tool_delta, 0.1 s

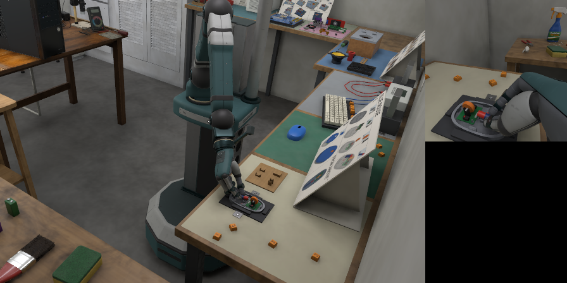R 139 695 815, 56 75 -35, -54 0 -84, 0, tips 15 36 125, 16 56 125, 7 45 65. Base. Camera 720, 5 54 84, 100 -8 0

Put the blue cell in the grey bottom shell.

R495500502500500500501t500505499i501495498m500500502 B500500500
